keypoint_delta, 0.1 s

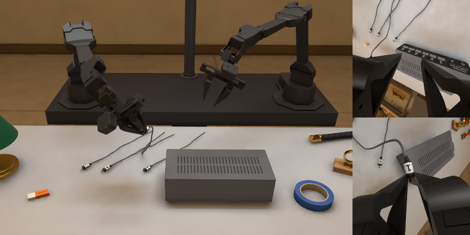R -99 546 875, 61 79 4, 78 -60 -17, 13. L 111 508 1001, -41 89 -19, 91 38 -16, 36. Camera 1516, 0 50 87, 100 0 0

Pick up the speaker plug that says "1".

R538491514512493498503496504 L501506492486494489488488490
